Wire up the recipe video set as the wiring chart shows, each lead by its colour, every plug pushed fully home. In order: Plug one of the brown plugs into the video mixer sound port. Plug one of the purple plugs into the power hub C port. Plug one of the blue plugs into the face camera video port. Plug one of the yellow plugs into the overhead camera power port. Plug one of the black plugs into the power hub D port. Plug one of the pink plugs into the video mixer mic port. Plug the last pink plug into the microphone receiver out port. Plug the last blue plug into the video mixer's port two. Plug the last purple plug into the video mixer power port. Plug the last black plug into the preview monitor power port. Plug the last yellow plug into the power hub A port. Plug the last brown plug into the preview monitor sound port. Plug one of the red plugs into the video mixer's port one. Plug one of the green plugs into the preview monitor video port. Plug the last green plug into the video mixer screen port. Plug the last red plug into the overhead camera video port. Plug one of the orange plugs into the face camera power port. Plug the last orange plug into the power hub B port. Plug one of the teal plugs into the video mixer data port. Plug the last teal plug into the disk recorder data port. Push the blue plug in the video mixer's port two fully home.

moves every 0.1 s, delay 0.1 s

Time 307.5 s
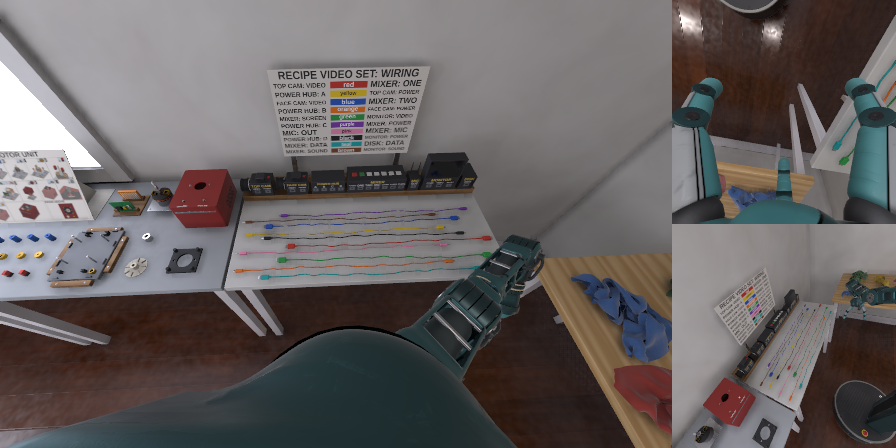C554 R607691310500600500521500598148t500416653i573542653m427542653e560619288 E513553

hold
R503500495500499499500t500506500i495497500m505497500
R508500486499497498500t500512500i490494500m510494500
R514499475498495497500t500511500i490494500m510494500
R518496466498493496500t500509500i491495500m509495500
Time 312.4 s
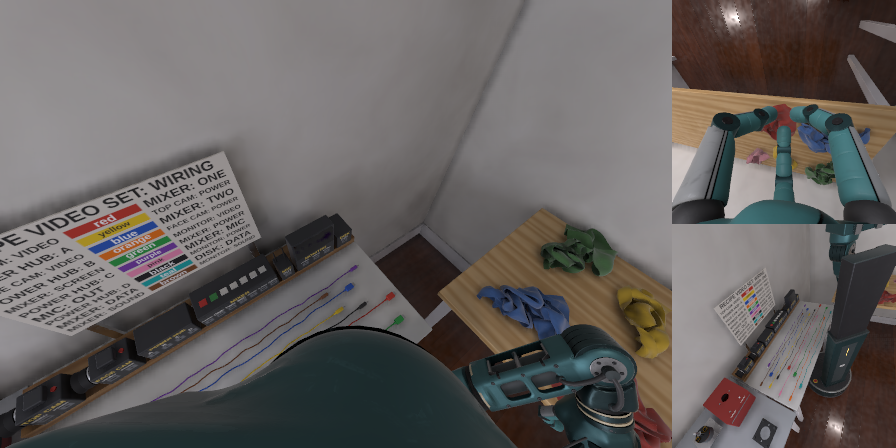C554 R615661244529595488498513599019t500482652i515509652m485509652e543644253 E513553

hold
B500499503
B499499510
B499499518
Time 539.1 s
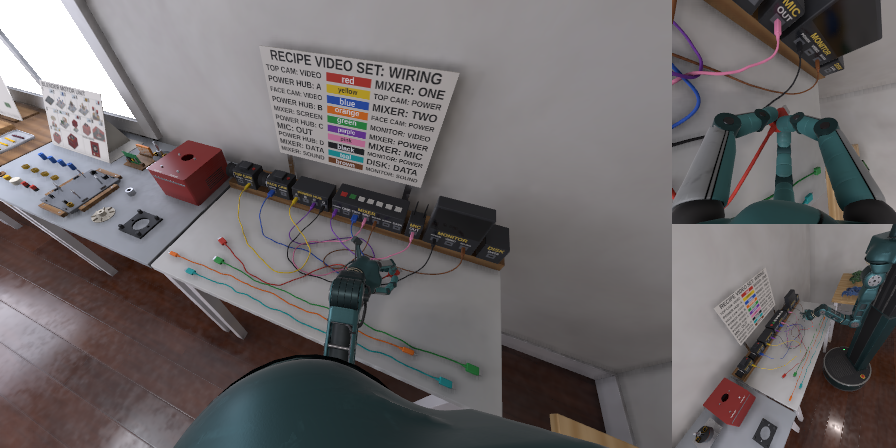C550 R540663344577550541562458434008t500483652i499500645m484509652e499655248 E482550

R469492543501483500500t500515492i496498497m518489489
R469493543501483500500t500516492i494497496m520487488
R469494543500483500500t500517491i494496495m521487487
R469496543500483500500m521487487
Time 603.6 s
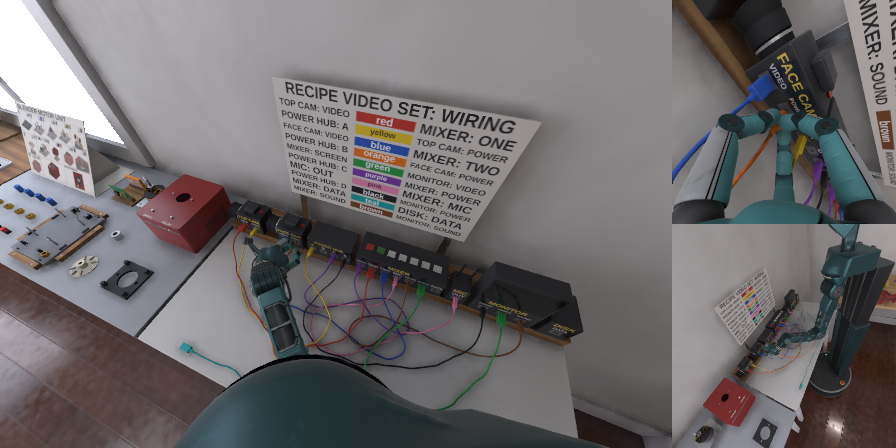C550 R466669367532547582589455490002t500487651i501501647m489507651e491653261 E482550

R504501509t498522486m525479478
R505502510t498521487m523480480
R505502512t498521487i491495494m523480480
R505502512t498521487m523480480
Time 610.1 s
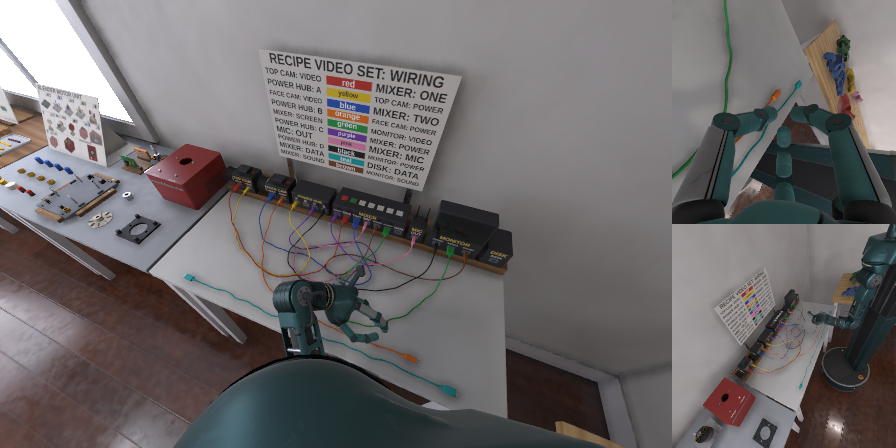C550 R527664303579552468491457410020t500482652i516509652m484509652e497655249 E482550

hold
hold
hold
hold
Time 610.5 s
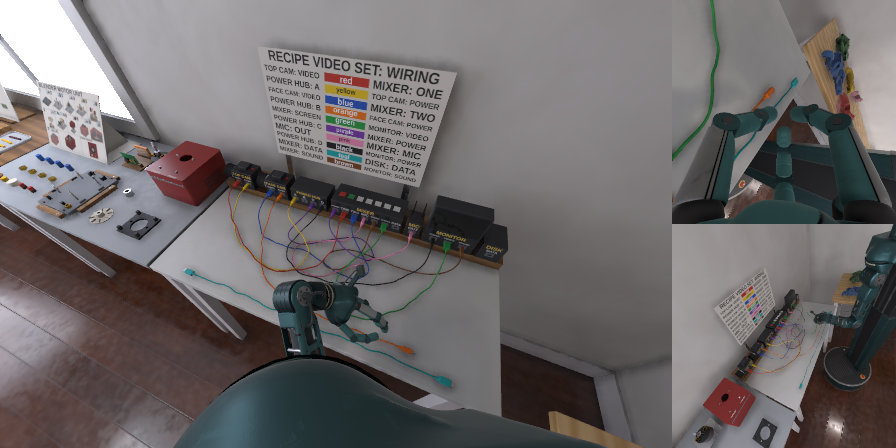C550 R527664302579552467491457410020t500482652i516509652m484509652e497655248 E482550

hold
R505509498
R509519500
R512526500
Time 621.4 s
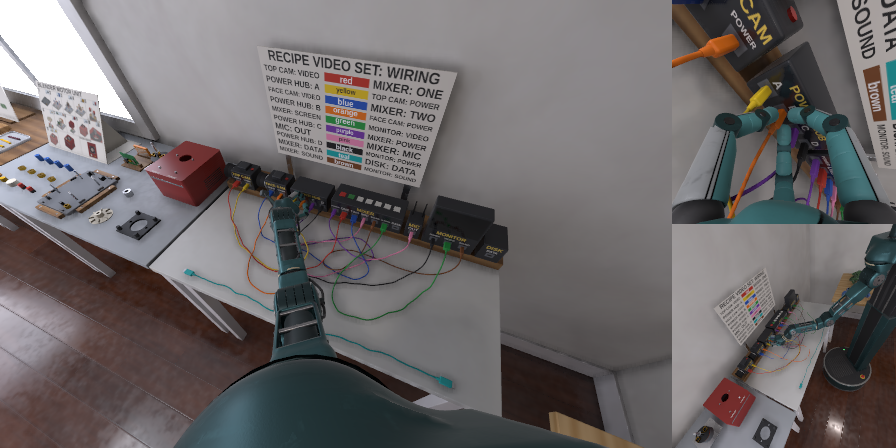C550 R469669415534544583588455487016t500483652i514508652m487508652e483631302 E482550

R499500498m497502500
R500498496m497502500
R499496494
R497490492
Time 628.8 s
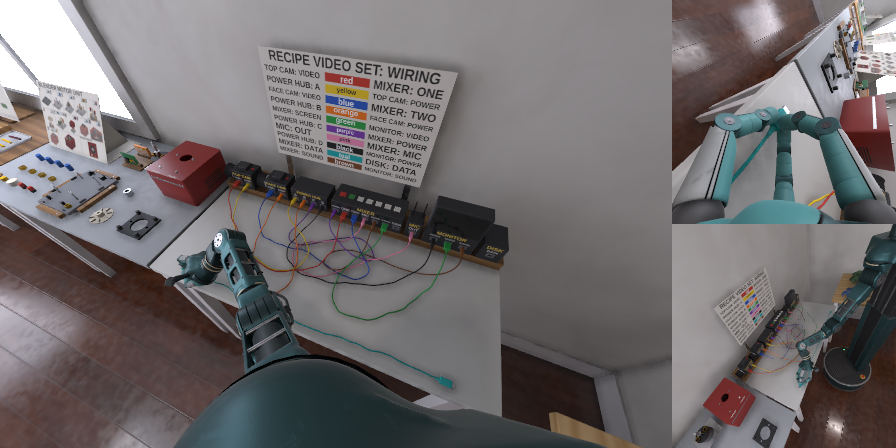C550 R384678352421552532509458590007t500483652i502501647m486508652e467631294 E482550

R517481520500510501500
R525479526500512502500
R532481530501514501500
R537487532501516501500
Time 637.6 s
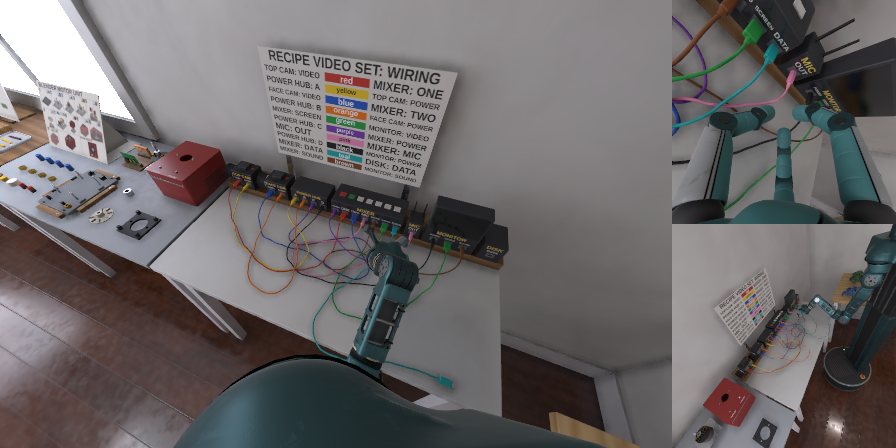C550 R550662356556558560583458464025t500479653i518510652m482510652e508652264 E482550

R501505463500518499500
R502505463500518500500
R502505464500518500500
R502505464500519499500
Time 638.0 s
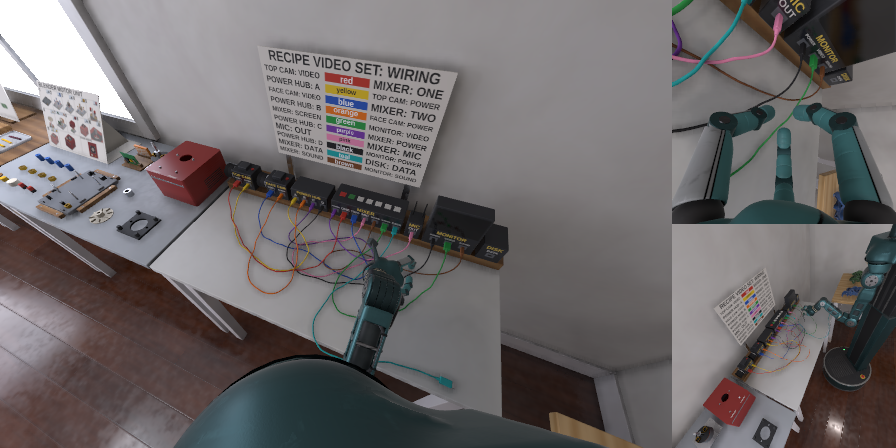C550 R551664339570557543570457443026t500479653i519511652m482510652e502655252 E482550

R502505463500519499500
R502506463500518499500
R502506462500518499500
R502506462500519499500
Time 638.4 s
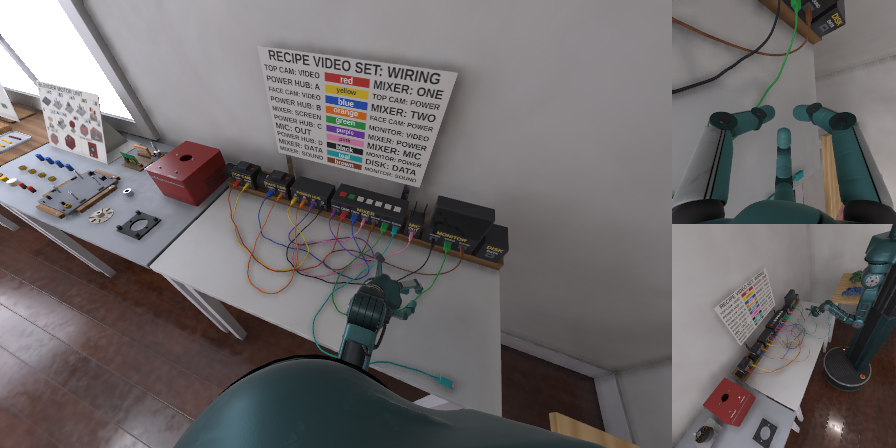C550 R553666323580556522551457426026t500479653i519511652m482510652e498655241 E482550

R502507463500519499500
R502508464500518499500
R502509464500518499500
R502510464500519499500
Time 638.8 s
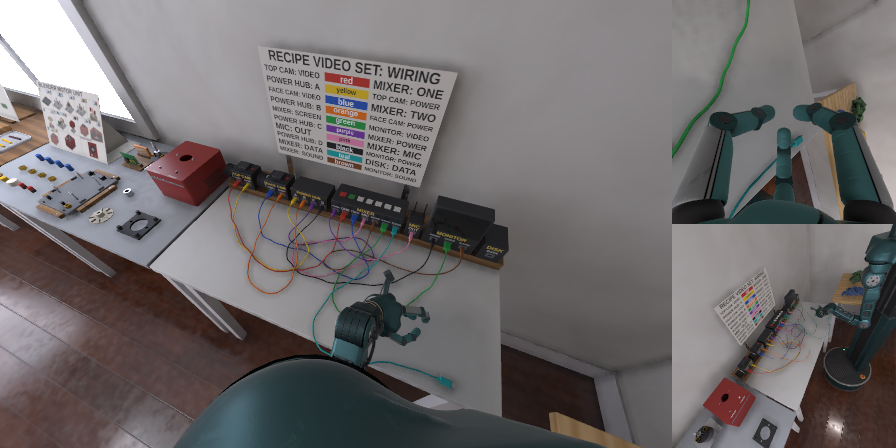C550 R554669306583555500529457415026t500479653i519511652m482510652e495654232 E482550

R502512464500519498500
R501514466500518498500
R501513471500515499500
R501512477500513499500
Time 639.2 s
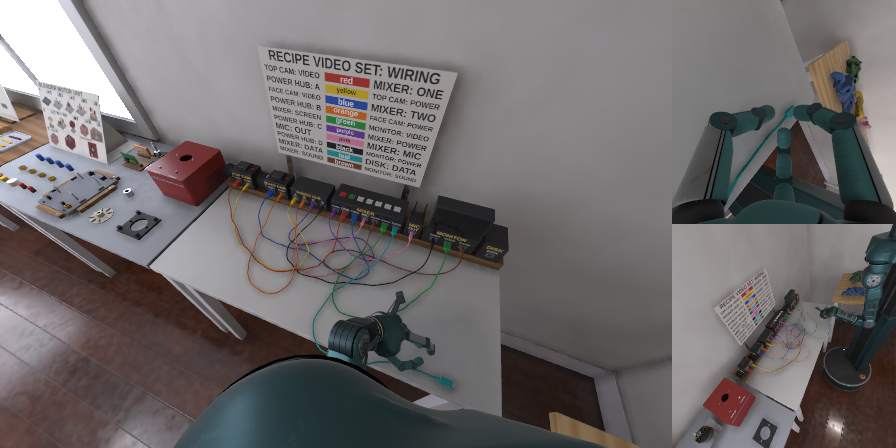C550 R555675290581554478504457410026t500479653i519511652m482510652e494653225 E482550

R501508485500509499500
R500505491500505500500
R500503496
R500501498500501500500
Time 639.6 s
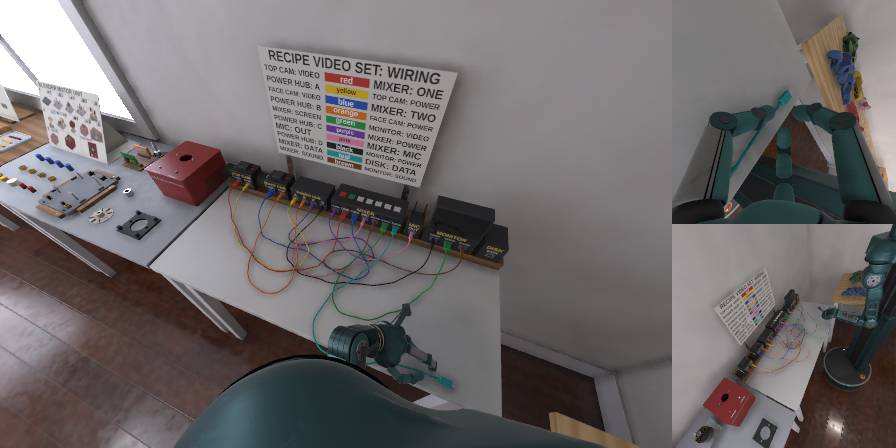C550 R555678284579553469493457410026t500479653i519511652m482510652e494652223 E482550

hold
hold
hold
R511503496500501500500
R523505491500503500500
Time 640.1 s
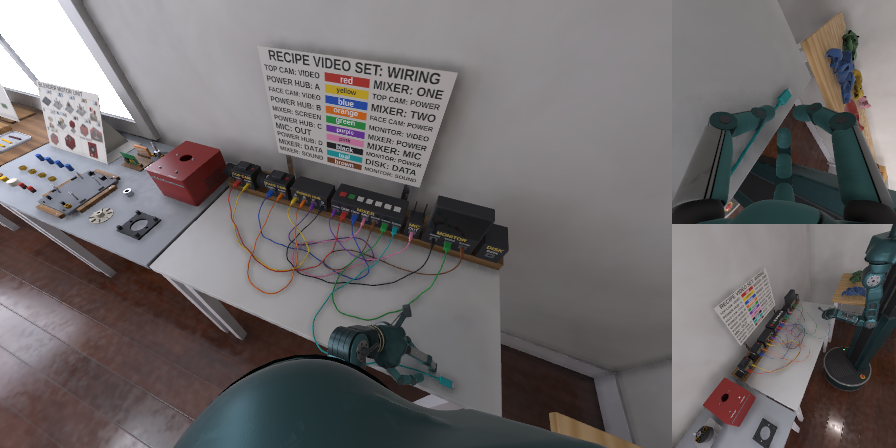C550 R555678284579553469493457410026t500479653i519511652m482510652e494652223 E482550

R528506489500503500500
R526506490500502500500
R519508493
R511510495
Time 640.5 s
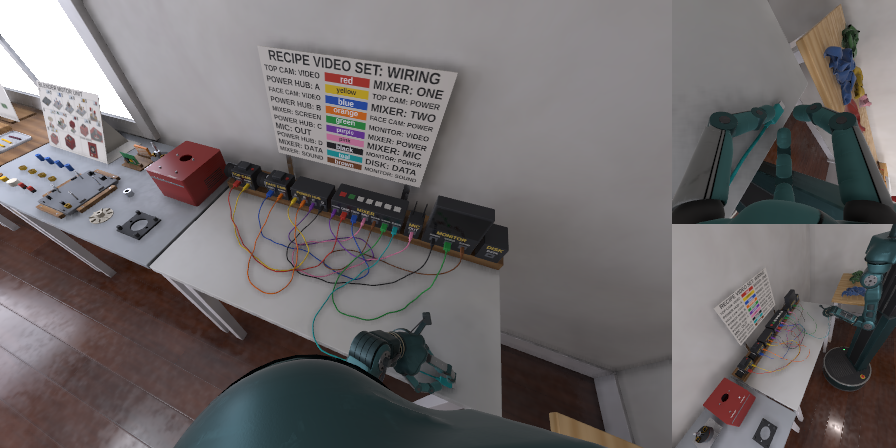C550 R567681279577553465489457410026t500479653i519511652m482510652e489653226 E482550

R505509497
R501507499
R500504500
hold
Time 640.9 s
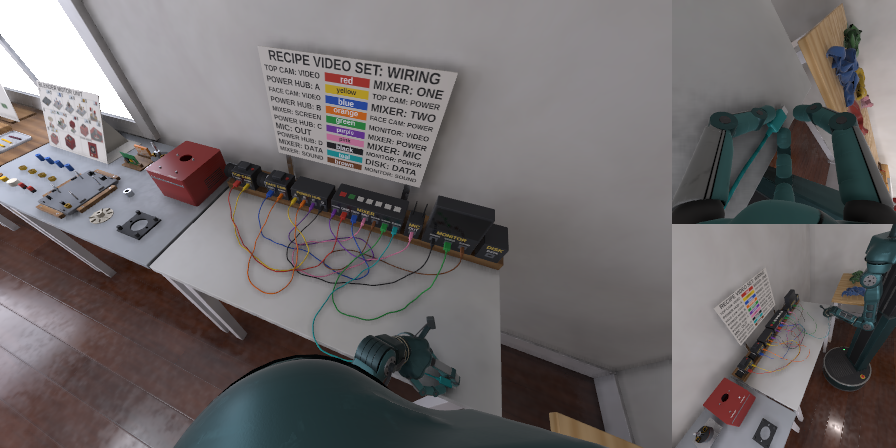C550 R569684278578553466489457410025t500480652i519511652m482510652e488653226 E482550

R499503499t500498500m499501500
Rt500502500i498499500m502499500
Rt500504500i496498500m504498500
hold
Rt500498500i496498500m499501500
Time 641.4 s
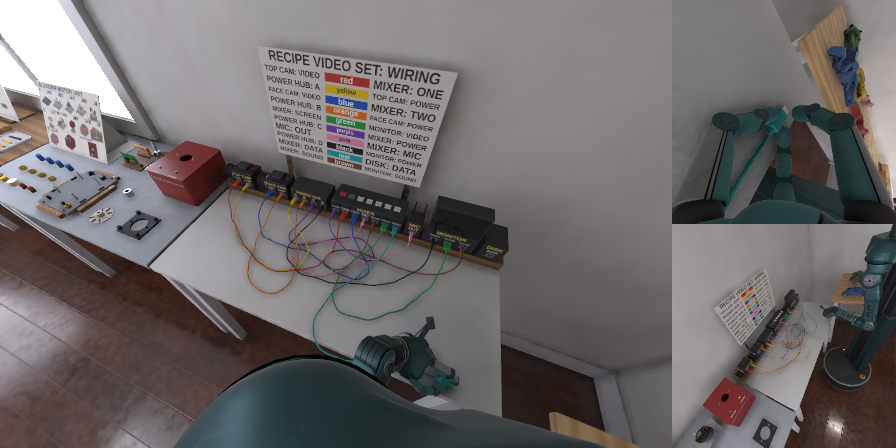C550 R569684278578553466489457410020t500482652i516510652m484509652e488653226 E482550

Rt500498500i496498500
Ri496498500
Ri496498500
Ri496498500
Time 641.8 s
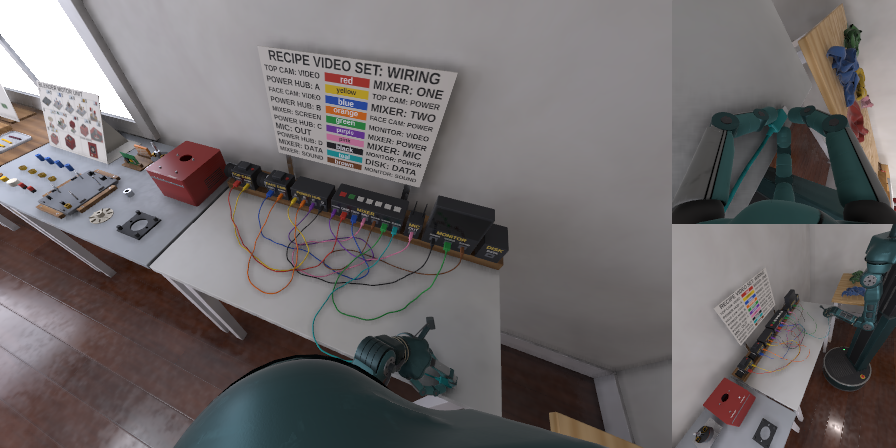C550 R569684278578553466489457410017t500482651i512507652m484509652e488653226 E482550

Rt500504498i493496496m506496497
Rt500510496i486492491m514492493
Rt500515492i482490486m520489488
Ri487493490
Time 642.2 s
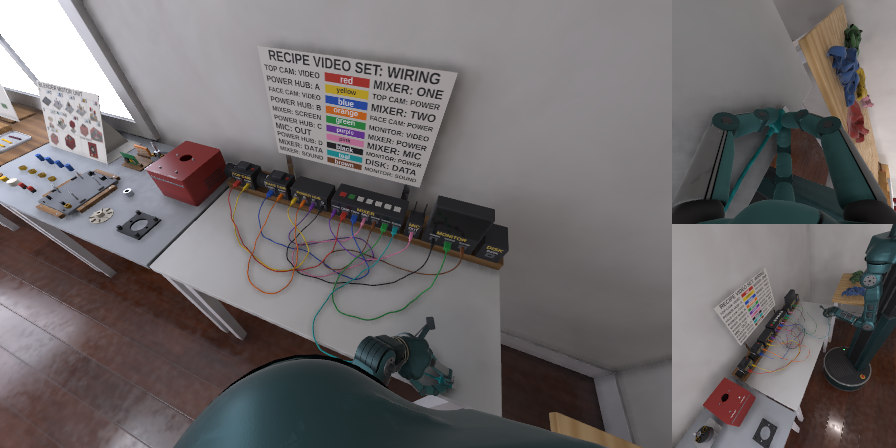C550 R569684278577553466489457410007t500483651i502501647m486508651e488653226 E482550

R500500500t500515493i494497496
R500497500i495497497
R500492500
R500486500t500510496i501500501m512493494
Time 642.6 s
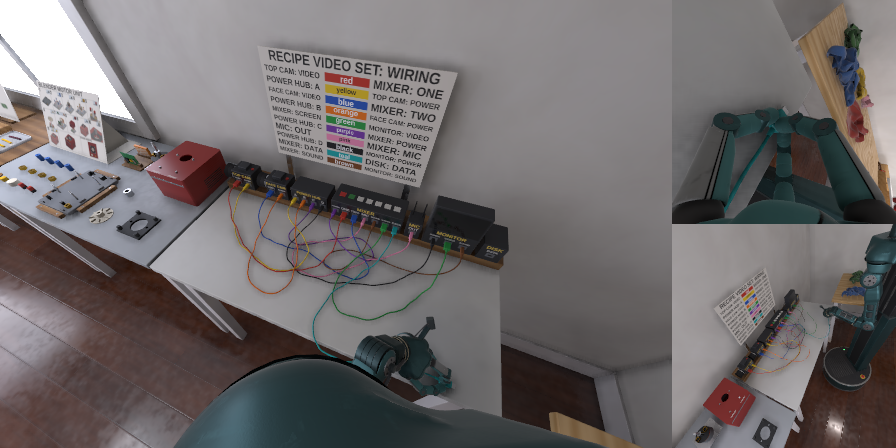C550 R568683278577553465489457410007t500484651i498499644m486508651e488653226 E482550

R499484501
R499490501m512492493
Rm513492493
hold
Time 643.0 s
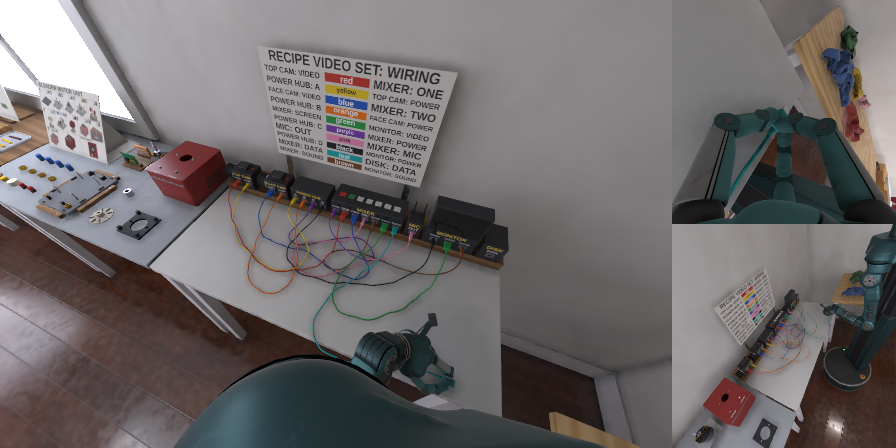C550 R568679278577553465489457410007t500484652i498499645m486508651e488653227 E482550

hold
R503493504500497500500
R507485509500493500500t500508496i502501501m511493494
R511480515500489500500t500506497i504502503m508494496
R514477519499485499500m507495497
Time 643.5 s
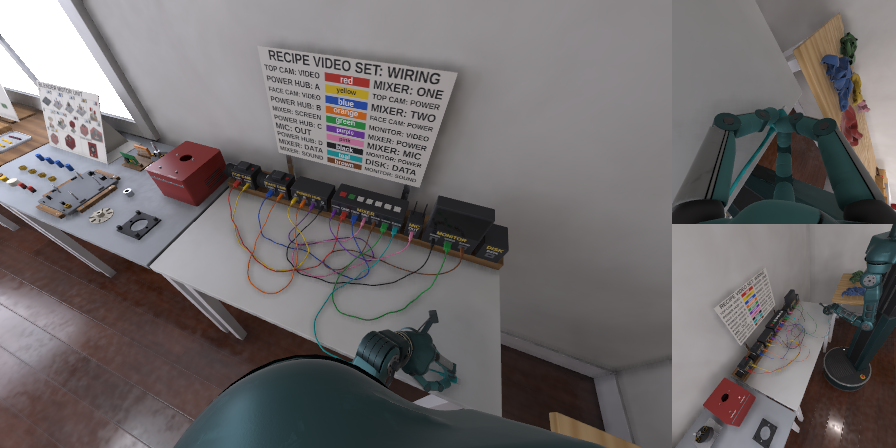C550 R570676280579553469494457410006t500484652i499499645m486508651e488653228 E482550

R517478524499483499500m507495497
R519481527499482500500t500506497m507495496
R521485529499481500500i500500499m509494495
R522488531499480500500i501500500m508494496
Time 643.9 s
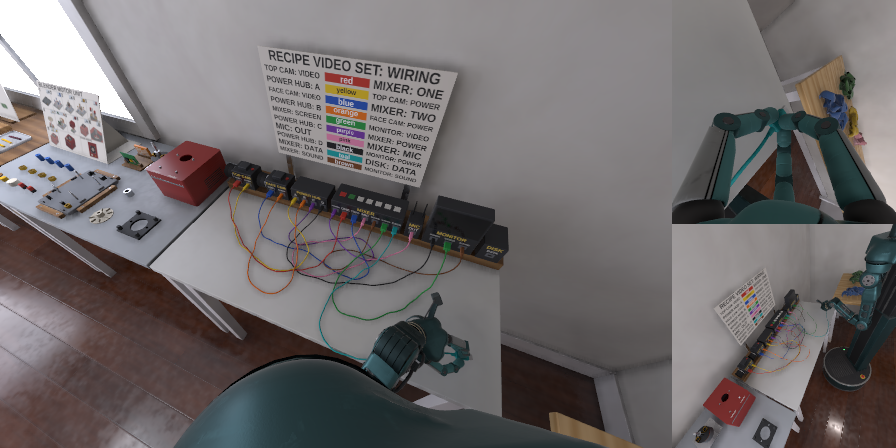C550 R577667291584553488515456411007t500484651i502501648m485509652e491654236 E482550

R522491531500481500500m507495496
R522493530500481500500t500508496i499499499m509494495
R523494530500481500500t500506497i500500501m507495496
R523495530500481500500t500507497i499500500m508494496
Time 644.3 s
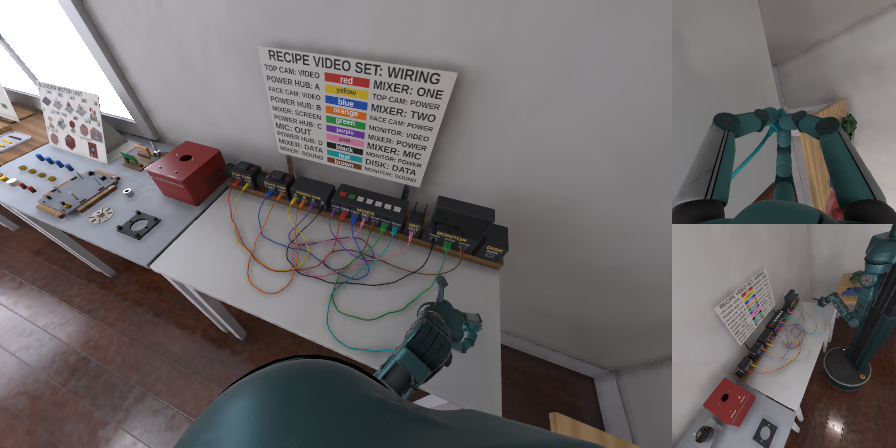C550 R586662305584552512539455420007t500484651i502501647m486508651e500655245 E482550

R523496529500481500500t500506497i501500500m507495496
R523497528500481500500t500506498m507495496
R523496528501481500500m507495496
R523496528501481500500
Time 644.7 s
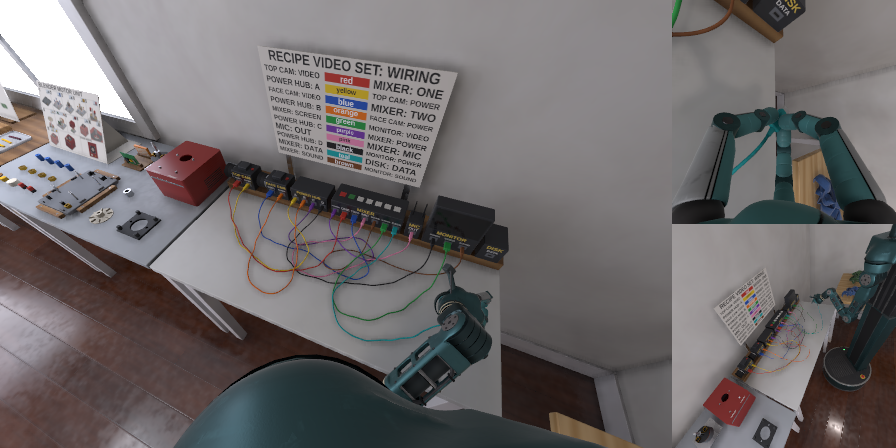C550 R596661318578552535560455434007t500483651i502501647m485508651e513653254 E482550

R523497528501481500500
R523498527500481501500
R522497527500481501500
R522496526501481500500t500508496i498499499m509494495
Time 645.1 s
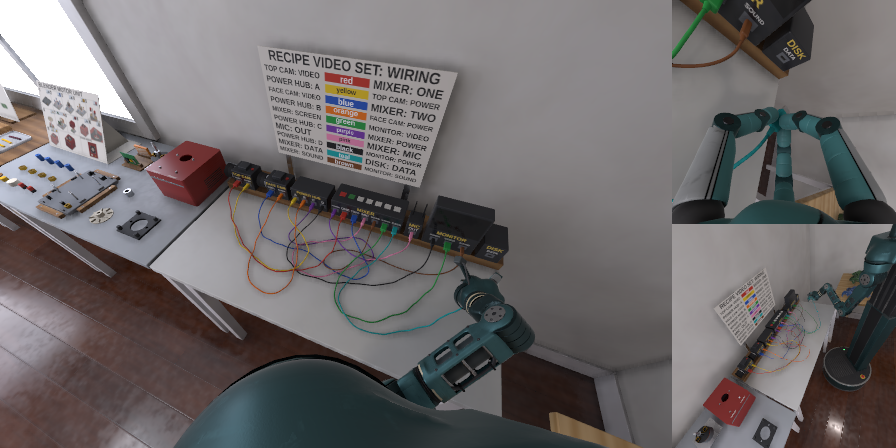C550 R605659331564552556577456453008t500483652i502501647m486508651e529648261 E482550

R522496526501481500500t500510495i496498498m511492494
R521496525501481500500t500511494i494497496m513491492
R518495523501483500500t500512494i494496496m516490491
R514496519501486500500t500514493i494497496m518489490
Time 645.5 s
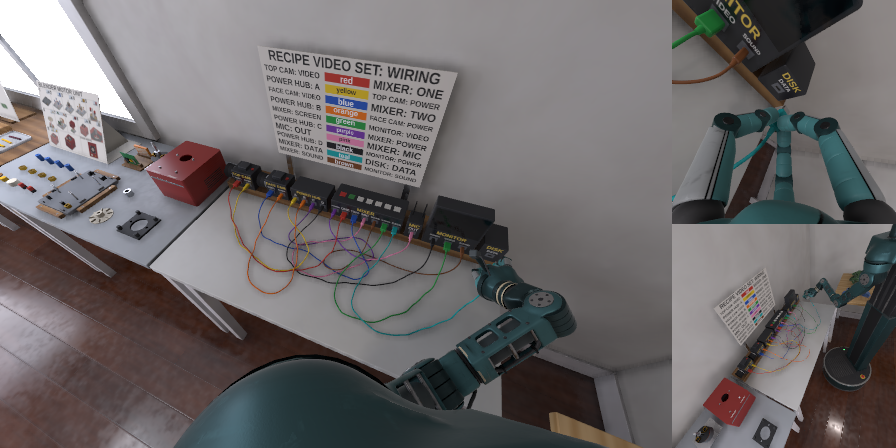C550 R614658343546551573587456476006t500484651i499499645m486508651e546637268 E482550

R510497513500490500500i494497496m519488489
R506498509500493500500t500512494i497499498m515490491
R503498505t500511495i499500500m513491492
R501499502500499500500t500510495i501500501m512492493
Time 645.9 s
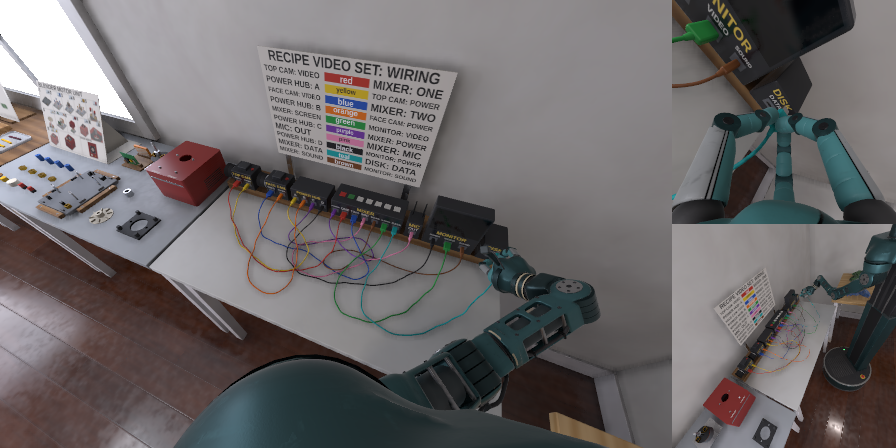C550 R618656350533550580590457490007t500484651i498499644m486508651e556626272 E482550

R500500501500499500500m512492493
Rm512492493
hold
hold
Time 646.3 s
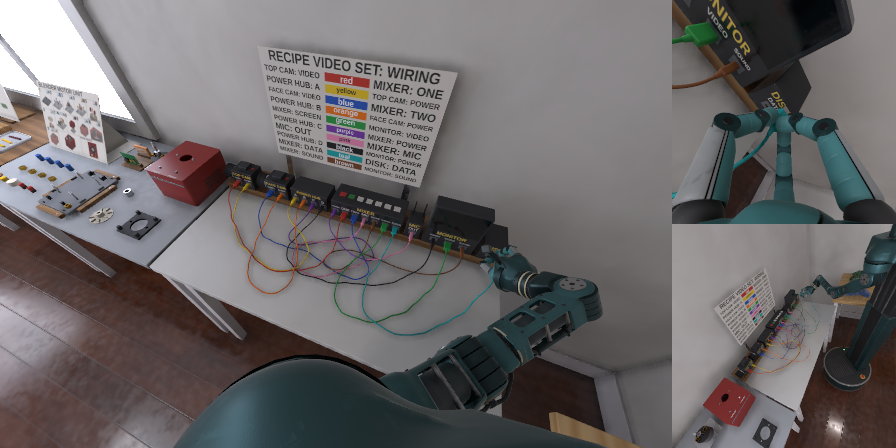C550 R619656350532550581590457492006t500484651i498499645m486508651e557625273 E482550

Ri500500499m512492493
Rm512492493
Rm512492493
Rt500506497i504503503m506495496
Rm506495496
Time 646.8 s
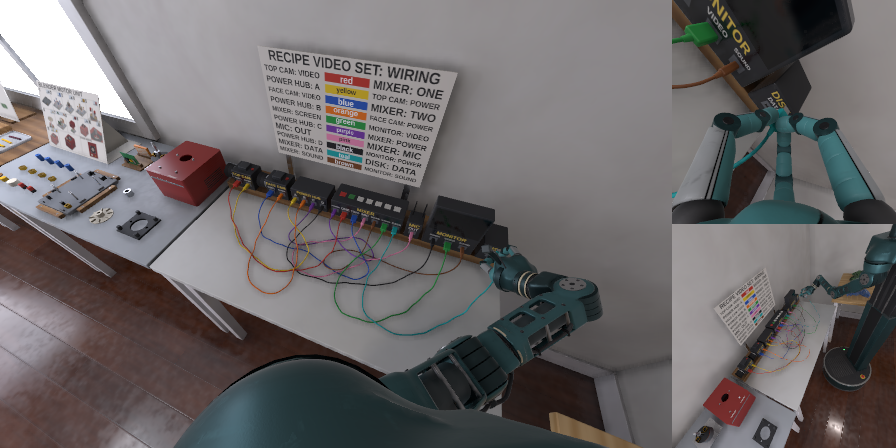C550 R619656350532550580590457492006t500484651i498499644m486508651e557625273 E482550

R500505500m507494496e500505500
R500513500m507494496e500513500
R500520500m507494496e500519500
R500523500m507494496e500521500
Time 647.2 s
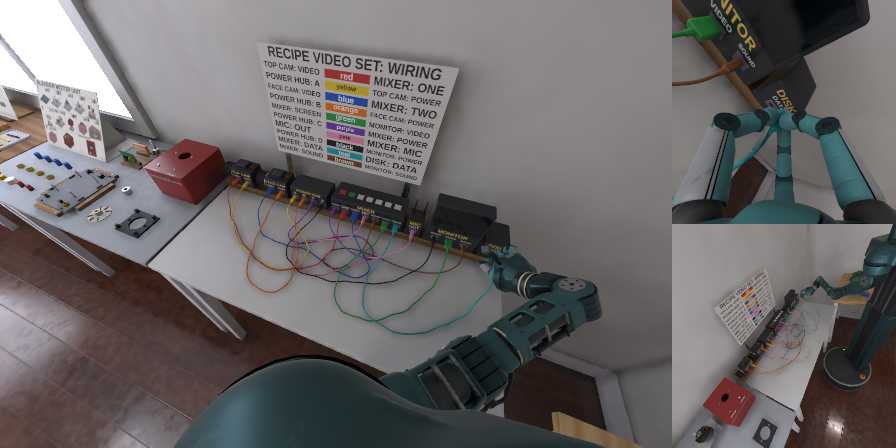C550 R619656350532550580590457492007t500484651i502501647m485508651e557624273 E482550

R500522500m507494496e500521500
R500517500m507494496e500520500
R500508500m507494496e501512500
Rm507494496
